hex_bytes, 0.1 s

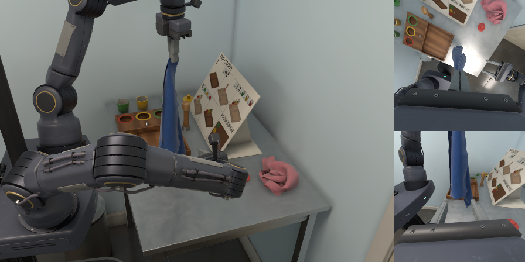R -3 675 869, -45 32 84, 88 0 47, 56. L -60 439 1034, 0 100 0, 62 0 -79, 2. Base. Camera 900, 1 56 83, 100 -2 0

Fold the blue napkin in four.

8008008008008008007E2800800800800800800FFF800800800
